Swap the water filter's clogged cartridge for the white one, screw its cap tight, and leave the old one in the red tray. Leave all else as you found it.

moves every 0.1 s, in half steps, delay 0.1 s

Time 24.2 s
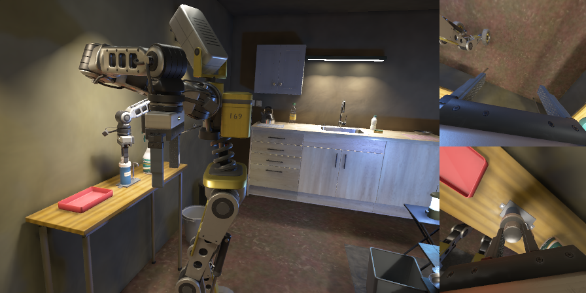C513 R386600581500600500446500584033e435518627 L476548382500600500492500400110e424492433

hold
R500500500
hold
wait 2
R500498500500500500514
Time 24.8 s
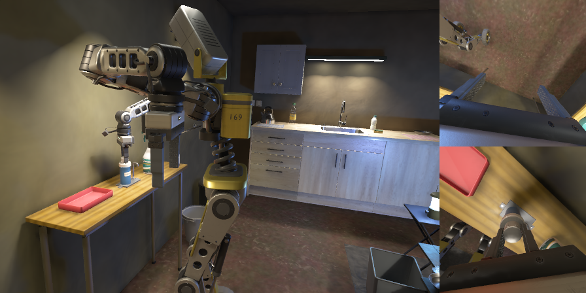C513 R386600581500600500445500584033e435517626 L476548382500600500492500400110e424492433

R500498500500506500500
R500498500500526500500
R502500499500552500500
R502502499500584500500
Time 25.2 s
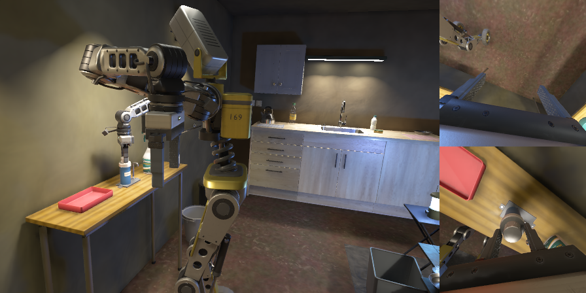C513 R386600581500600500456500590047e435517626 L476548382500600500492500400110e424492433

R500502500500608500500e497498500
R500500500500620500500
R500498500500622500500e497496500
R500500500499622498500
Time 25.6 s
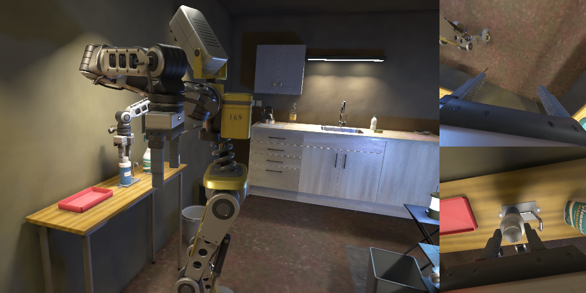C513 R386600581500600500533500595047e435517626 L476548382500600500492500400110e424492433

R500500500500622500500e497498500
R500502500500624500500
R500500500500624500500e499494498
R501500502499622498500
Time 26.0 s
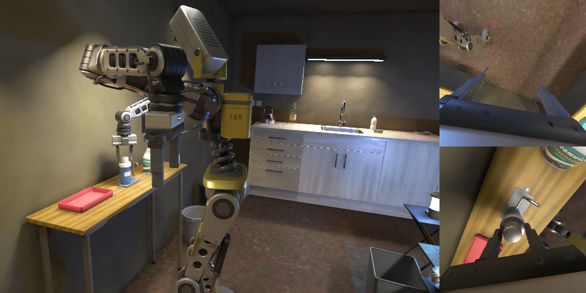C513 R386600581500600500594500533047e435517626 L476548382500600500492500400110e424492433

R500498500500622500500
R500502500500624500500e499496498 Le501500502
R500500500500624500500
R500498500500622500500
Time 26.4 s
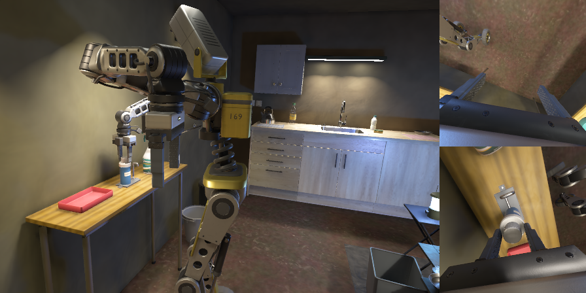C513 R386600581500600500585500447047e435517626 L476548382500600500492500400110e424492433

R500500500500622500500e499498498
R500500500500622500500 Le499506498
R500500500500622500500e497498497
R500500500499622498500
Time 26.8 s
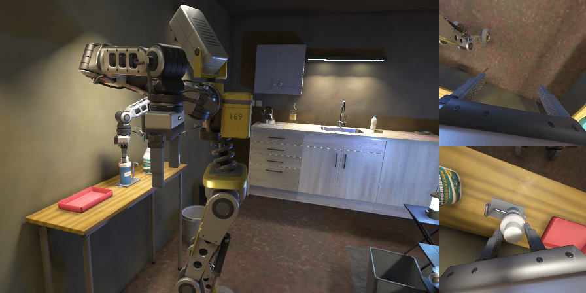C513 R386600581500600500512500401047e435516626 L476548382500600500492500400110e424492433

R500500500498624501500e499496498
R500500500500624500500
R500500500500622500500e497494497 Le500502500
R500500500500622500500
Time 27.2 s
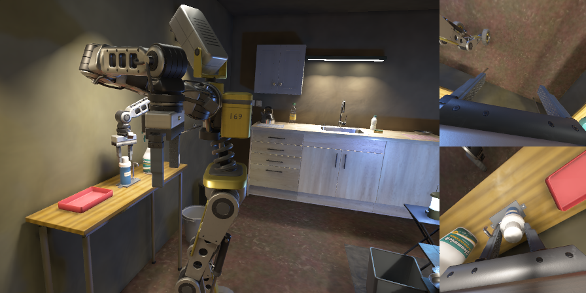C513 R386600581500600500430500429047e435516626 L476548382500600500492500400110e424492433

R500500500500622500500
R500500500500624500500e497498497
R500500500500620500500
R500498500500598500500
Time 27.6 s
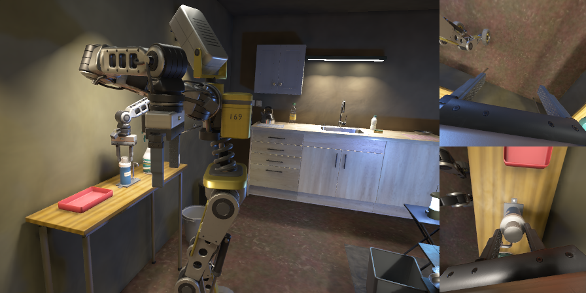C513 R386600581500600500401500510047e434515626 L476548382500600500492500400110e424492433

R500500500500570500460e499498498
R500500500500540500460
R500500500500512500460
R502500499500478500500
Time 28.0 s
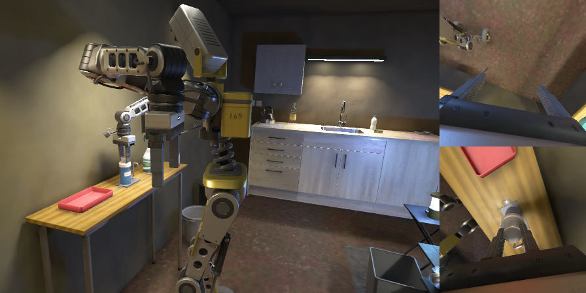C513 R386600581500600500414500552033e434515625 L476548382500600500492500400110e424492433

R502500499500448500500
R502500499500414500500e501498502 Le501500502
R502500499500390500500
R502500499500378500500
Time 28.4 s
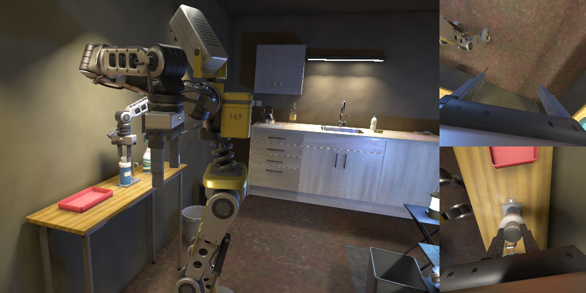C513 R386600581500600500400500508033e434515625 L476548382500600500492500400110e424492433

R502500499500376500500e500502500
R502500499500376500500
R502500499500376500500
R503500500500376500500e500502500
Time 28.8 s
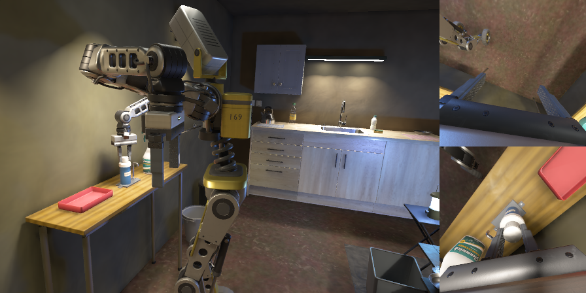C513 R386600581500600500431500428033e435516626 L476548382500600500492500400110e424492433

R503500500500376500500
R503500500500378500500
R503500500500378500500e500502500
R503500500500376500500
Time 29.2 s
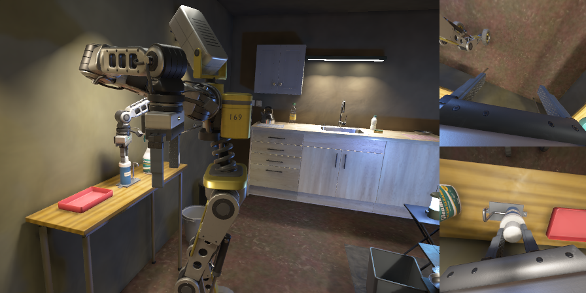C513 R386599581500600500513500401033e435516626 L476548382500600500492500400110e424492433

R503500500500376500500e499500498
R503500500500376500500
R503500500500376500500
R503500500500376500500e500502503
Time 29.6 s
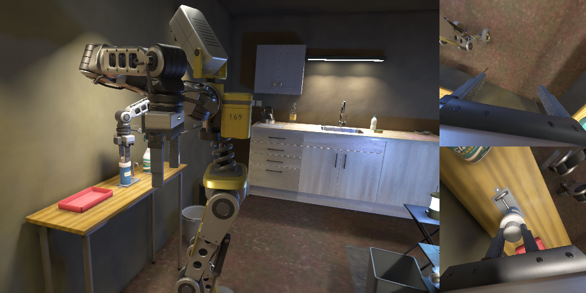C513 R386599581500600500586500449033e435516626 L476548382500600500492500400110e424492433

R501500502500376500500
R501498502500378500500e500496500 Le500502500
R501498502500378500500
R501498502500376500500
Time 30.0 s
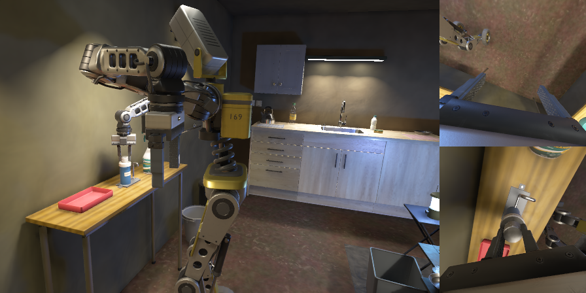C513 R386599581500600500594500535033e435517626 L476548382500600500492500400110e424492433

R501496502500376500500e500500503
R501496502500378500500
R501494502500378500500e498498501
R500494500500376500500
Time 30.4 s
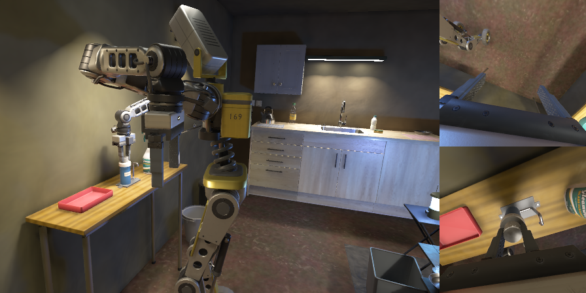C513 R386599581500600500531500595033e435517626 L476548382500600500492500400110e424492433

R500494500500380500500e498496501
R500492500500402500500
R500492500500428500500
R500492500500460500500
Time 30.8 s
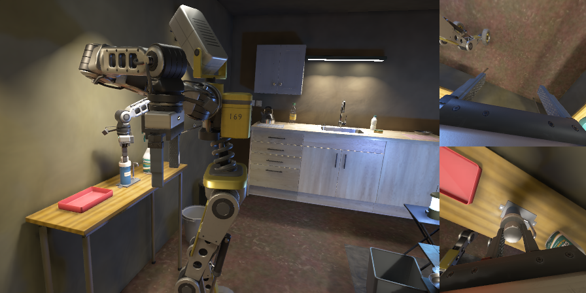C513 R386599581500600500455500589033e435517626 L476548382500600500492500400110e424492433

hold
hold
hold
R500496500500502500514
R500498500500506500500
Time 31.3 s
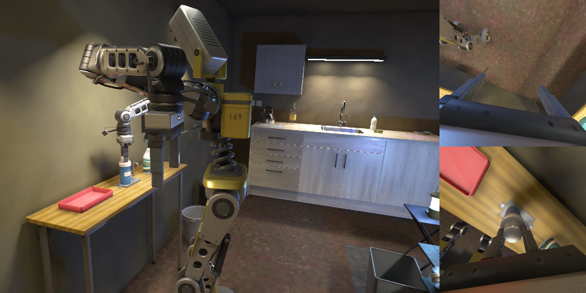C513 R386599581500600500445500583033e435518627 L476548382500600500492500400110e424492433

R503500500500526500500
R503504500500552500500e500496500 Le501500502
R500502500500584500500
R500500500500608500500
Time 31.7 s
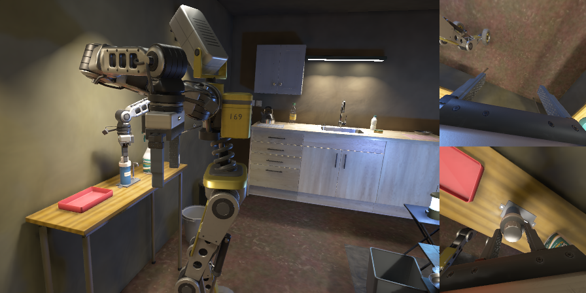C513 R386599581500600500462500593047e435517627 L476548382500600500492500400110e425492433

R503500500500620500500e500496497
R503502500500622500500
R499500498500622500500
R500502500499624498500e499498498 Le500502500
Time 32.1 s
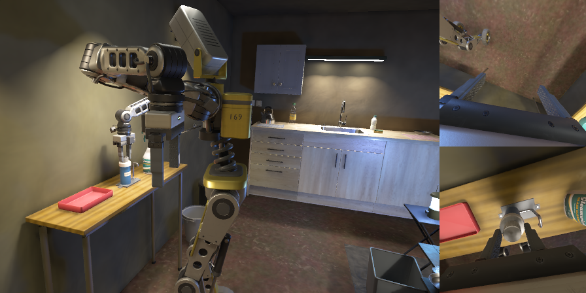C513 R386599581500600500543500590047e435517627 L476548382500600500492500400110e425491433

R500500500500624500500
R500498500500622500500
R500500500500622500500e499500498
R501500502500622500500
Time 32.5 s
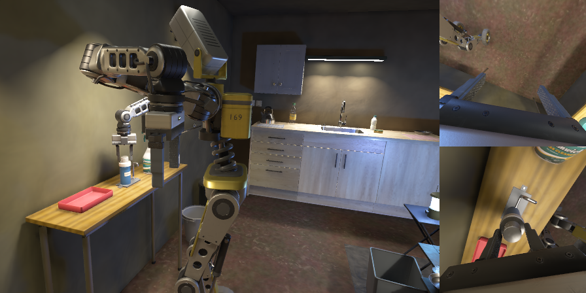C513 R386599581500600500597500523047e435517626 L476548382500600500492500400110e425492433

R500500500500622500500e499494498 Le500502500
R500500500499624498500
R499500498500624500500
R500500500500622500500e497498497
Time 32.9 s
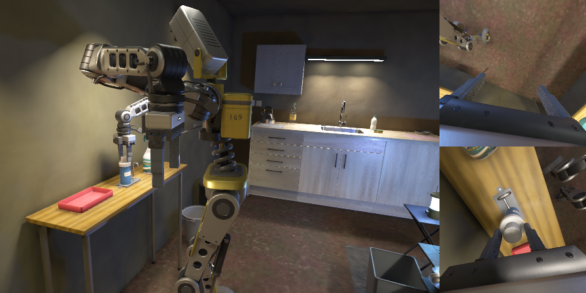C513 R386599581500600500579500438047e435516626 L476548382500600500492500400110e425492433

R500500500500622500500
R500498500500624500500e497496497
R500500500500622500500
R500500500498622501500e499496498
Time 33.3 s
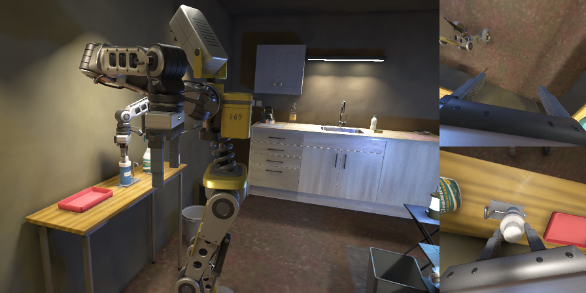C513 R386599581500600500501500400047e435516626 L476548382500600500492500400110e425492433

R500500500500624500500
R500500500500624500500e499496498
R500500500500622500500 Le499508498
R500500500500622500500e499496498
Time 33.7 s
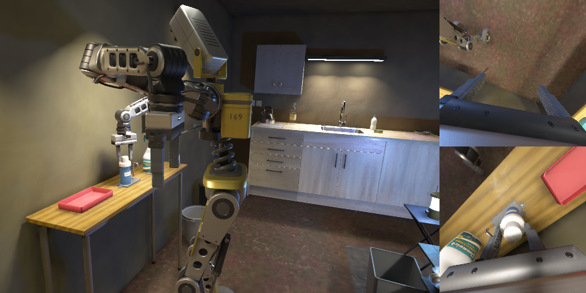C513 R386599581500600500422500437047e435515626 L476548382500600500492500400110e425491433

R500500500500622500500
R500500500500618500500e497496497
R501502502500598500500
R500500500500572500460
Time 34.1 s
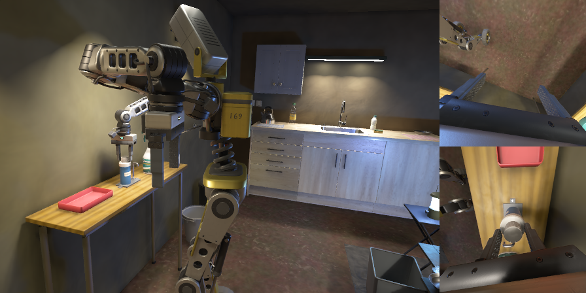C513 R386599581500600500402500520047e434515625 L476548382500600500492500400110e424492433

R500500500500540500460
R500498500500512500462
R502498499500478500500
R502498499500448500500e499498498
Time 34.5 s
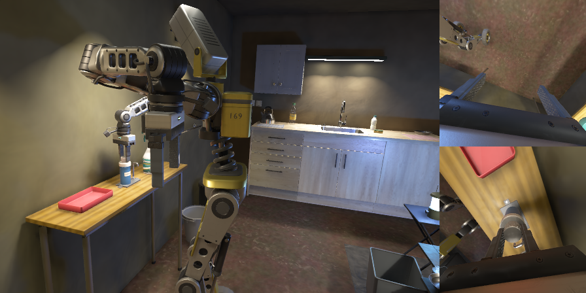C513 R386599581500600500414500551033e434515626 L476548382500600500492500400110e424492433

R502498499500414500500
R502498499500390500500e499500498
R502498499500378500500
R502498499500376500500e501500502 Le501500502
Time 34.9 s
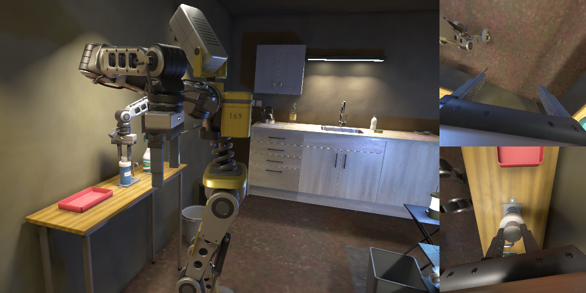C513 R386599581500600500400500498033e435515626 L476548382500600500492500400110e424492433

R502498499500376500500
R502498499500376500500
R503498500500376500500e501500502
R503498500500376500500
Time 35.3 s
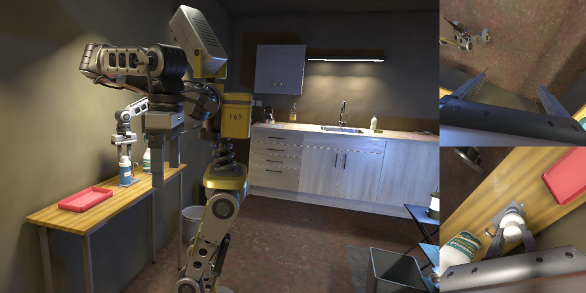C513 R386599581500600500439500421033e435516626 L476548382500600500492500400110e424492433

R503498500500376500500
R503498500500376500500e500500500
R503498500500376500500
R503498500500376500500
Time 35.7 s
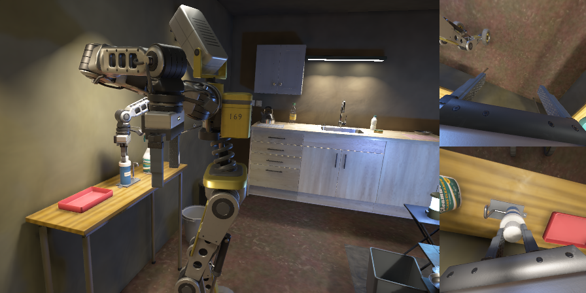C513 R386599581500600500524500403033e435516626 L476548382500600500492500400110e424492433

R503498500500376500500e501500502 Le501500502
R503498500500376500500
R503498500500376500500
R503498500500376500500e500500500
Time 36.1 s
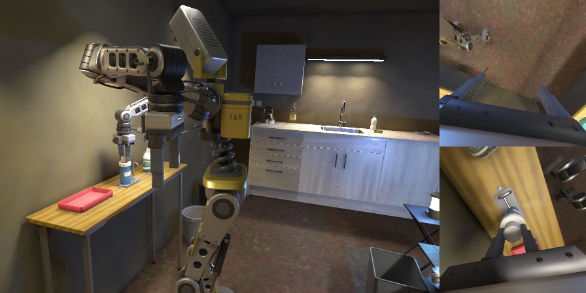C513 R386599581500600500591500459033e435516626 L476548382500600500492500400110e425492433

R501498502500376500500
R501496502500376500500
R501496502500376500500e501496502 Le501500502
R501496502500376500500 Le499508498
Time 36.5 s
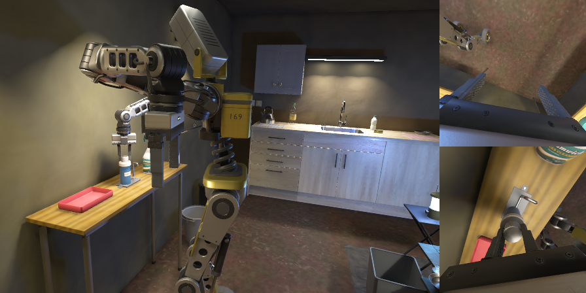C513 R386598581500600500589500546033e435517627 L476548382500600500492500400110e425491433

R501494502500376500500
R501494502500376500500
R501494502500376500500e501500502
R500492500500382500500
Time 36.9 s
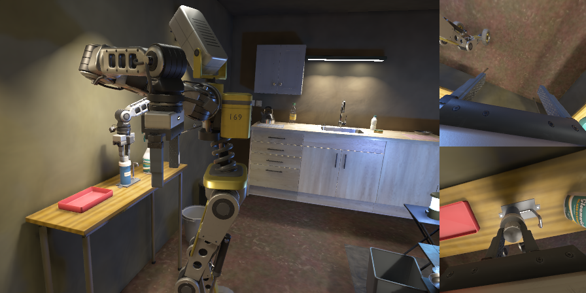C513 R386598581500600500519500598033e435517627 L476548382500600500492500400110e424492433

R500492500500402500500
R500492500500428500500
R500492500500460500500
hold
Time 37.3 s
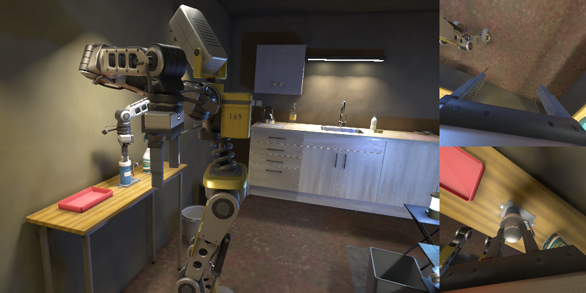C513 R386598581500600500450500587033e435518627 L476548382500600500492500400110e424492433

hold
hold
R502494499500502500514
R502498499500506500500e499492498
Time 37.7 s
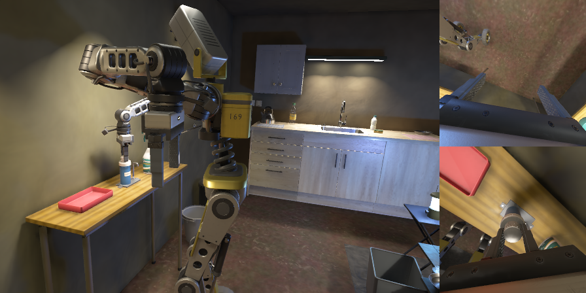C513 R386598581500600500445500583033e436518627 L476548382500600500492500400110e424492433

R500498500500526500500e497494500
R501504502500552500500
R501504502500584500500
R503500500500608500500e499496498 Le500502500
